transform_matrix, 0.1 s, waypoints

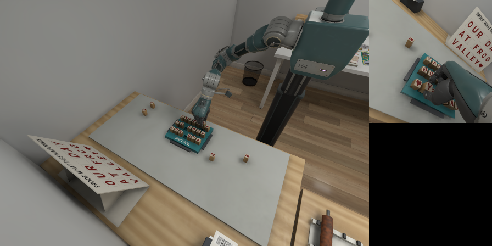R 393 -349 898, -1 1 -100, 100 -3 -1, 9, tips 15 28 125, 16 58 126, 6 45 63, -10 42 56, -22 42 50. Base. Camera 947 -89 1572, -56 -38 -74, -52 85 -4
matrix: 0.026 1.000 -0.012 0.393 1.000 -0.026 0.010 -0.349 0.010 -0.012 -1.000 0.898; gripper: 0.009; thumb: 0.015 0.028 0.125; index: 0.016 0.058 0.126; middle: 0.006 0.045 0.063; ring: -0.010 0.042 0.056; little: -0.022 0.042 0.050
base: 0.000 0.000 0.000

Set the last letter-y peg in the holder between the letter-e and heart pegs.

matrix: 0.032 0.999 -0.033 0.394 0.999 -0.031 0.014 -0.350 0.013 -0.033 -0.999 0.889; gripper: 0.000; thumb: 0.016 0.042 0.121; index: 0.018 0.045 0.122; ring: -0.009 0.041 0.057; little: -0.021 0.041 0.051
